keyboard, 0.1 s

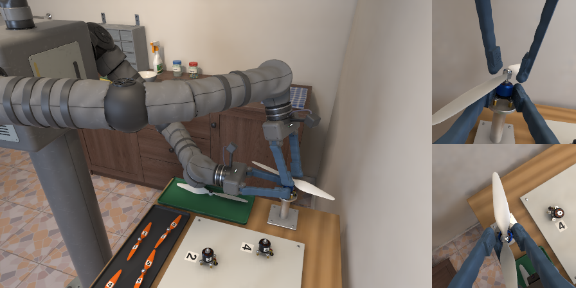R 198 455 593, 26 94 -22, -66 0 -75, 32. L 188 498 598, 95 -2 -32, -32 0 -95, 27. Camera 608, 0 52 86, 100 0 0

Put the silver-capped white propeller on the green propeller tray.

R> x32 L> x27
